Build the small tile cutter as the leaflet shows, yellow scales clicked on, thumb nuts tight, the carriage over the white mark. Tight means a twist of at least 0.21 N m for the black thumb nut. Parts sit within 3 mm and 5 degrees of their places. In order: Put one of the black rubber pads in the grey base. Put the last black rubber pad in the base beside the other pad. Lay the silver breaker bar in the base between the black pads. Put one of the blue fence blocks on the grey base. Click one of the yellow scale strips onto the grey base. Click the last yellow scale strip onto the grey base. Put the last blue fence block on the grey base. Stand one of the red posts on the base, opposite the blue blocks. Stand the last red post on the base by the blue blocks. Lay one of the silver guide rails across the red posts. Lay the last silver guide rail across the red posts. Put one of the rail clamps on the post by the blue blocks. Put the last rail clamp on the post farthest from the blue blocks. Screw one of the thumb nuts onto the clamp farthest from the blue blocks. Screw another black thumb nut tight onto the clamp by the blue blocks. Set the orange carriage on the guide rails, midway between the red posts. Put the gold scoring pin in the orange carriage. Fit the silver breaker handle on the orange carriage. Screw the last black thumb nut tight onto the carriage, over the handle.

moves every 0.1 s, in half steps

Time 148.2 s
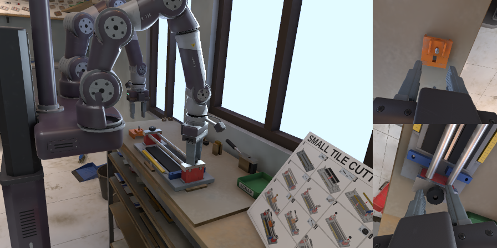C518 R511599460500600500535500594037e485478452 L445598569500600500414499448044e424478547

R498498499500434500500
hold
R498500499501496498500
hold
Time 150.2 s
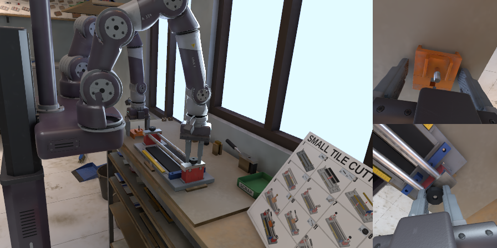C518 R511599460500600500598500479028e485478451 L445619569499600499415499447088e434494557

R497498498500612500500
R497498498500612500500
R497498498500610500500
R497498498502610501500
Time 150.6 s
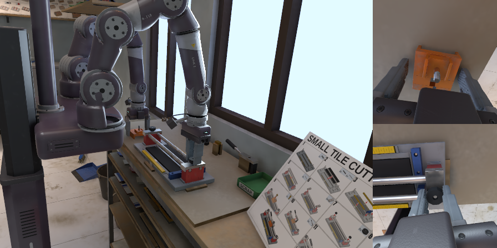C518 R511599460500600500552500415028e485478452 L445619569499600499415499447088e434494557

R497498498502612501500
R497498498500612500500
R497498498502612501500
R497498498502610501500
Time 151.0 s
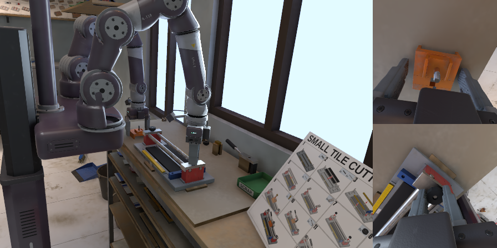C518 R511599460500600500474500404028e485478451 L445619569499600499415499447088e434494557

R497498498502610501500
R497498498502612501500
R497498498500612500500
R497498498500610500500
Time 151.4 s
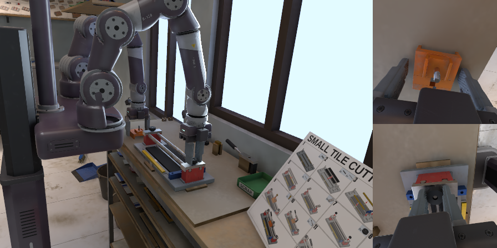C518 R511599460500600500412500453028e486478451 L445619569499600499415499447088e434494557

R497498498500610500500
R498498499500612500500
R498498499500612500500
R498498499501612498500
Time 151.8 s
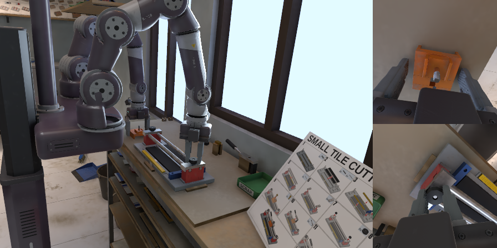C518 R511600460500600500405500531028e486478452 L445619569499600499415499447088e434494557

R498498499500610500500
R498498499500604500500
R498498499500566500500
R498498499500526500500
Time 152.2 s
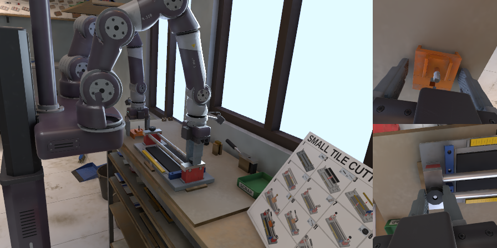C518 R511600460500600500446500584028e486478452 L445619569499600499415499447088e434494557

hold
hold
R498498499500500500510
R498498499500500500509
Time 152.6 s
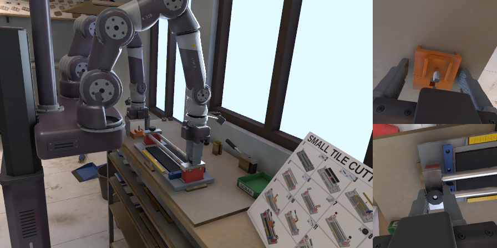C518 R511600460500600500447500585038e486478452 L445619569499600499415499447088e434494557

hold
hold
R498498499501492498500
R498498499501454498500
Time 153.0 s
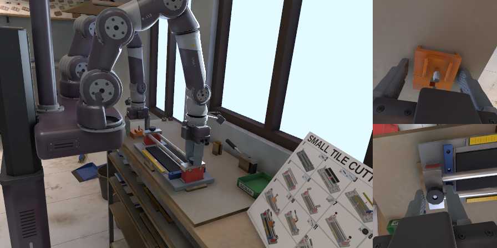C518 R511599460501600500443500582037e486478452 L445619569499600499415499447088e434494557

R498498499500414500500
R498500499500394500500
R498500499500390500500
R498498499500390500500
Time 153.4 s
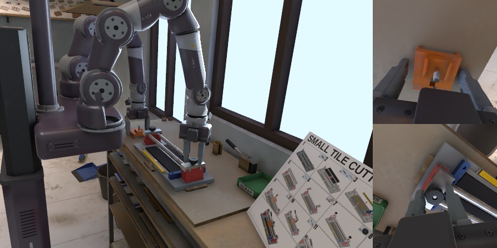C518 R511600460500600500402500520037e486478451 L445619569499600499415499447088e434494557

R498498499500388500500
R498498499500388500500
R499498497500388500500
R499498497500390500500
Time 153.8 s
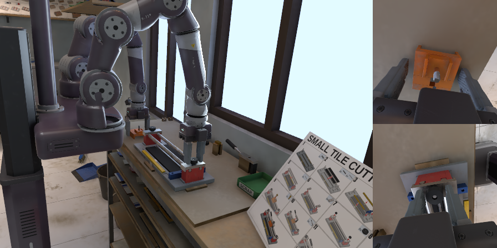C518 R511599460500600500418500442037e485478451 L445619569499600499415499447088e434494557

R498500499500390500500
R498498499500390500500
R498498499500388500500
R498498499500388500500
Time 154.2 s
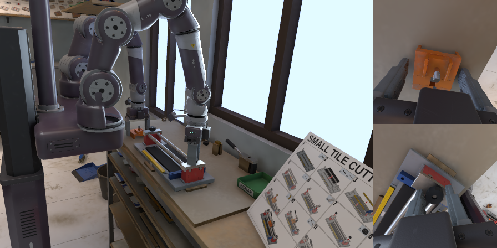C518 R511599460500600500485500401037e485478451 L445619569499600499415499447088e434494557

R498500499500390500500
R500498500501390498500
R500498500501388498500
R498498499498388499500
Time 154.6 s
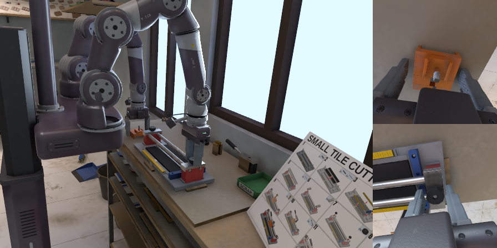C518 R511599460500600501561501421037e485478451 L445619569499600499415499447088e434494557

R498498499498390499500
R498498499500390500500
R499500497500390500500
R499500497500390500500
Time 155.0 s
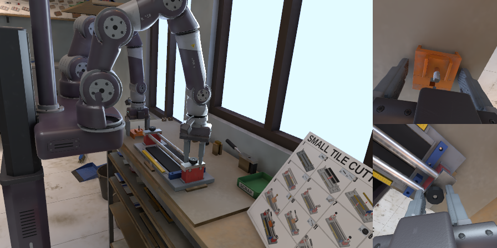C518 R511600460500600500599500489037e485479451 L445619569499600499415499447088e434494557

R498498499500388500500
R498498499500388500500
R498498499501388498500
R498500499501390498500
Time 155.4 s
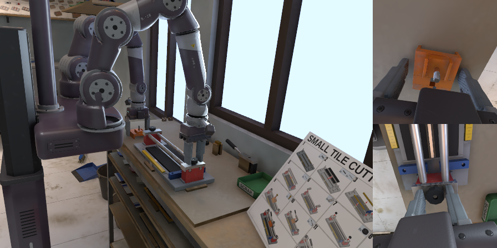C518 R511599460500600501576500565037e485479451 L445619569499600499415499447088e434494557

R498498499500390500500
R498498499500390500500
R498498499501396498500
R498498499501434498500
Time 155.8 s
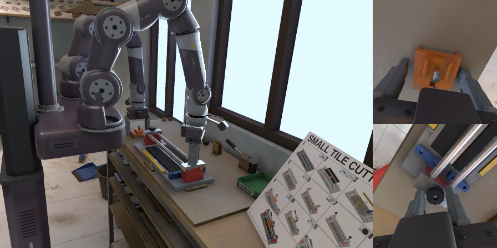C518 R511599460500600501512500599037e485479451 L445619569499600499415499447088e434494557

R498498499500474500500
hold
hold
R498500499501502498463
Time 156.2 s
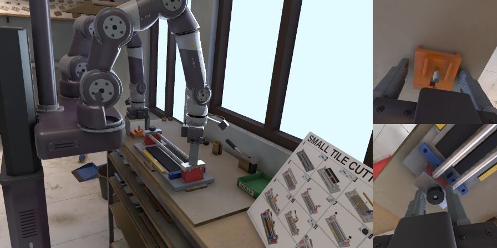C518 R511599460500600500507500600037e485479451 L445619569499600499415499447088e434494557

hold
R499498497500500500500
hold
R498498499500508500500
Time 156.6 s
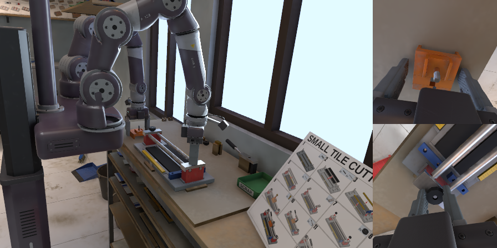C518 R511600460500600500507500600029e485479451 L445619569499600499415499447088e434494557

R498498499500546500500
R498498499500586500500
R498498499500606500500
R498498499500610500500
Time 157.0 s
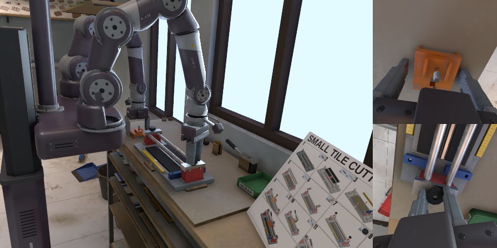C518 R511600460500600500563500578029e485479451 L445619569499600499415499447088e434494557

R499498497500612500500
R498498496500612500500
R498498496500612500500e506500501
R497498498500612500500
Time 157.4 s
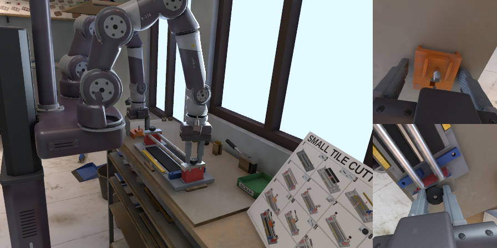C518 R511600460500600500600500507029e485479451 L445619569499600499415499447088e434494557

R497498498500610500500
R497498498502612501500
R497498498502612501500
R497498498500612500500
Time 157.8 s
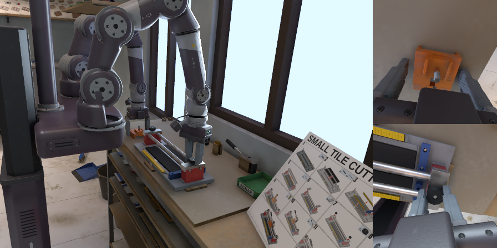C518 R511600460500600500574500433029e486478451 L445619569499600499415499447088e434494557

R497498498499610502500
R497498498502612501500
R497498498502612501500
R497498498502612501500
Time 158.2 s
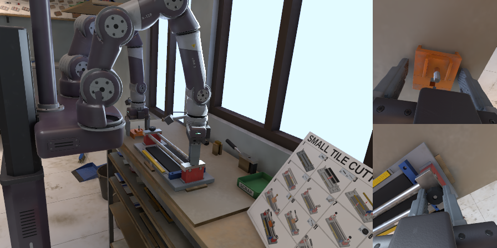C518 R511600460500600500502500400029e486478452 L445619569499600499415499447088e434494557

R497498498502610501500
R497498498502612501500
R497498498502612501500
R497498498502612501500
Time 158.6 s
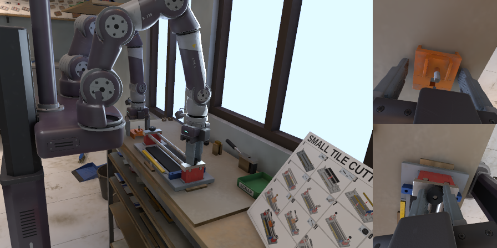C518 R511600460500600500429500429029e486478452 L445619569499600499415499447088e434494557

R497498498502612501500
R497498498500612500500
R497498498500612500500
R498498499500612500500
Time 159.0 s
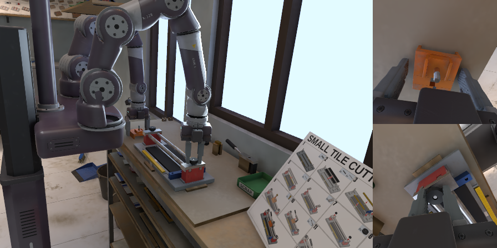C518 R511600460500600500400500502028e486478452 L445619569499600499415499447088e434494557

R498498499500612500500
R498498499500612500500
R498498499500612500500
R498498499500606500500
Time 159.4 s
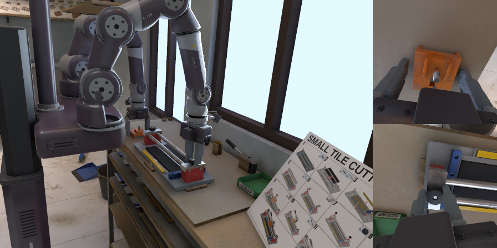C518 R511600460500600500432500573027e486478452 L445619569499600499415499447088e434494557

R498498499500568500500
R498498499500528500500
hold
hold
R498498499500500500510
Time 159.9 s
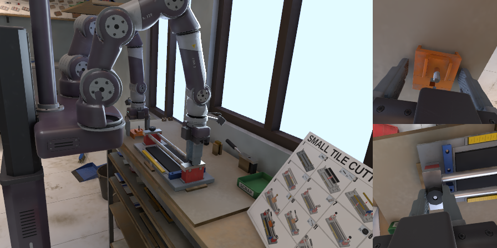C518 R511600460500600500448500586027e486478452 L445619569499600499415499447088e434494557

hold
hold
hold
R498500499500496500500
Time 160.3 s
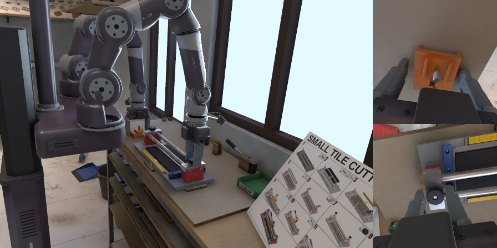C518 R511600460500600500448500585037e486478452 L445619569499600499415499447088e434494557

R498500499500466500500
R498498499500434500500
R499498497501416498500
R499498497501414498500
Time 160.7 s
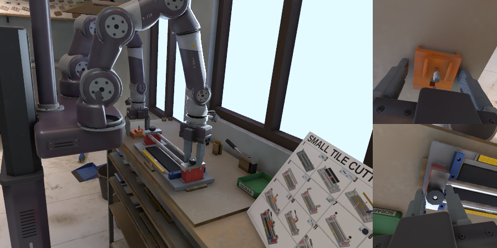C518 R511600460500600500415500552037e486478452 L445619569499600499415499447088e434494557

R498498499500414500500
R498498499500414500500
R500500500500414500500
R498500499500420500500
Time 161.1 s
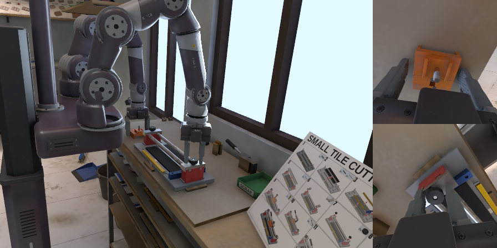C518 R511600460500600500400500493037e486478452 L445619569499600499415499447088e434494557

R498498499500448500500
hold
hold
hold
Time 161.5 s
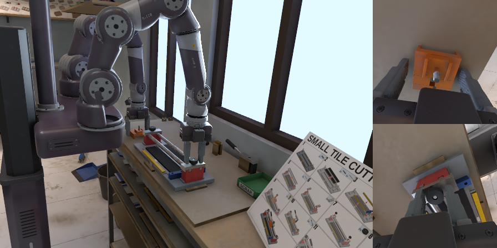C518 R511600460500600500403500477037e486478451 L445619569499600499415499447088e434494557

R498500499500500500463
hold
hold
hold
R498498499500524500500
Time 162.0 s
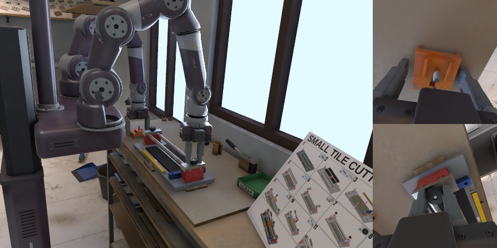C518 R511600460500600500403500477028e486478452 L445619569499600499415499447088e434494557

R498498499500564500500
R498498499500572500500
R498498499500544500500
hold
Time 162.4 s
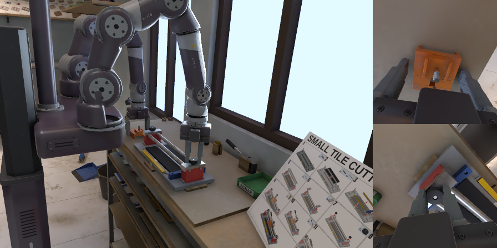C518 R511600460500600500401500515028e486478452 L445619569499600499415499447088e434494557

hold
R498500499500542500500
R498500499500578500500
R498498499500562500500
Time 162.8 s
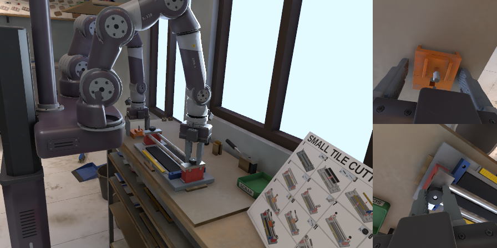C518 R511600460500600500409500541027e486478452 L445619569499600499415499447088e434494557

R498498499500526500500
hold
hold
R498498499500504500518 L498498499500500500460
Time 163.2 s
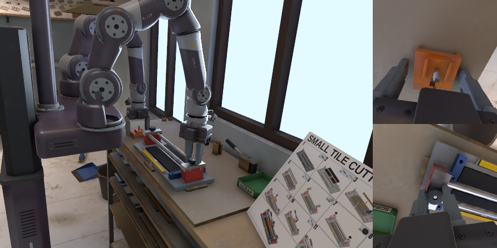C518 R511600460500600500413500550027e486478452 L445619569499600499415499447088e434494557

L498498499500500500460
L498498499500500500460
L498498499500500500490
R498496499 L498496499500500500490
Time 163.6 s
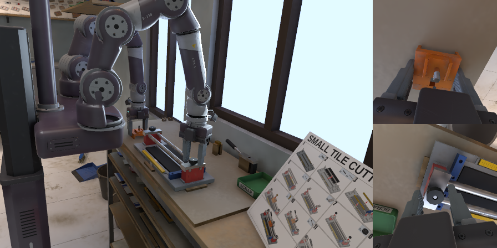C518 R511600460500600500414500551045e486478452 L445619569499600499415499447066e434494557

R500478500 L498480499500500500490
R502460504500496500500 L499458497
R510454522501486498500 L504434489
R521462544500474500500 L510418478
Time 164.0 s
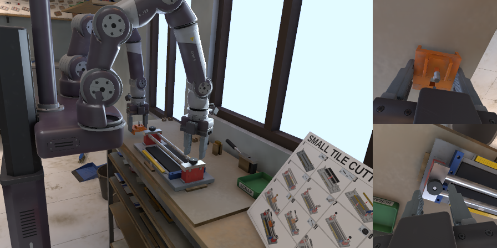C518 R512593462500600500412500548045e482475451 L445612568499600500415499447066e431487554

R533474567500462500500 L523416463
R542484584500452500500 L533422445
R547492591500448500500 L543438428498502499500
R548498594502446501500 L547452417
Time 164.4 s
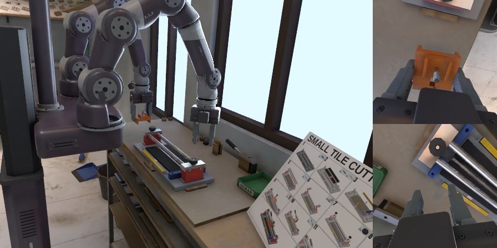C518 R521589479500600499402500518045e484477459 L452596558499600501415500448066e427476540

R546502593502446501500 L550466411
R544502592503446499500 L551476410
R544504592503448499500 L555486407496502500500
R544506589503450499500 L556492405
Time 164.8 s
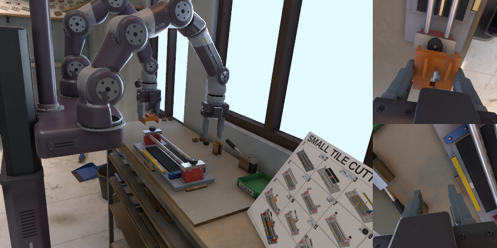C518 R530590498499600499402499479045e490485470 L463591540499600501414500448066e430473529

R538506579501456498500 L554500404
R532504564501462498500 L555504407498502499500
R521500544503474499500 L553508406
R513498526503484499500 L553510406
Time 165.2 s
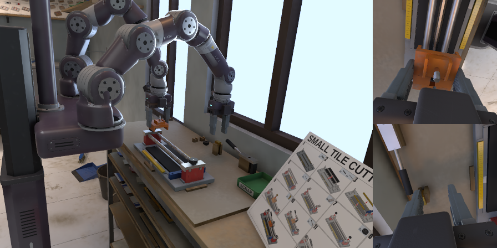C518 R537590512499600499411499454045e493493478 L475592522499600501414499449066e438476519

L551512410
R501500503 L547514417
L540514429
L533512443498502499500
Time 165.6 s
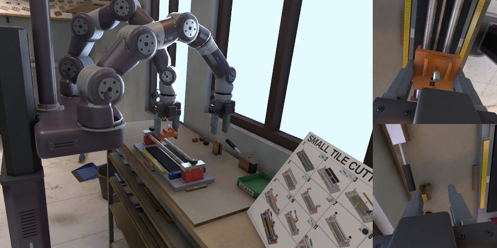C518 R538591514500600500413500451045e494494478 L485595505498600501414499449066e445481510

L522508462
L512506479
L505502491
L500498496
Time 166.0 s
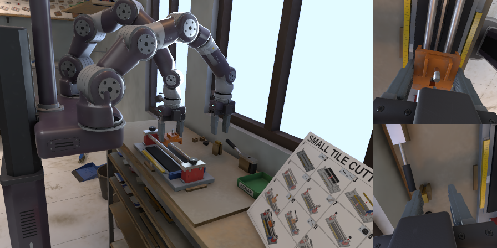C518 R538591514500600500413500451045e494494478 L489597500499600500413499450066e448484507

hold
hold
L497514501
L497528501
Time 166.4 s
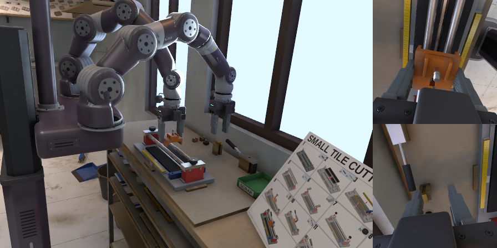C518 R538591514500600500413500451045e494494478 L489598499499600500413499450066e448485507

L498528499
L498520499
L498518499501500498500
L497518501
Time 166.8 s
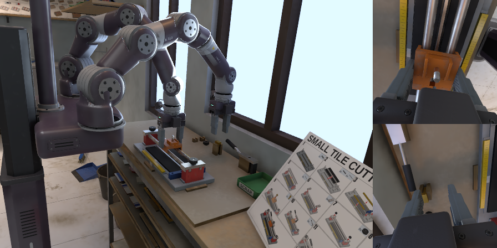C518 R538591514500600500413500451045e494494478 L489604499499600500413499450066e451488506

L497510501
L497502501
hold
hold
L497502501500500500516
